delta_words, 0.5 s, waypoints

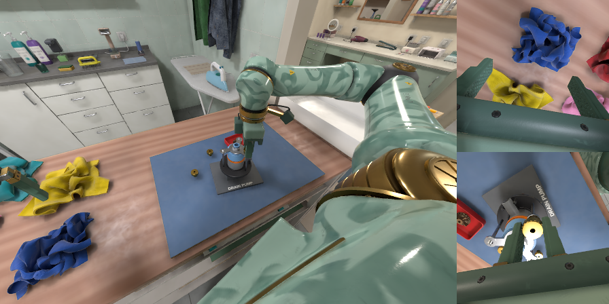R 61 336 335, 0 100 0, 2 0 -100, 27. L -461 309 128, 0 100 0, -77 0 -64, 110. Base. Head -40 46. Camera 515, 0 72 70, 100 0 0

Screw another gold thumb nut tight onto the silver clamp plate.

R up 9 open 15 L right 0 tipaway 0 B500500500
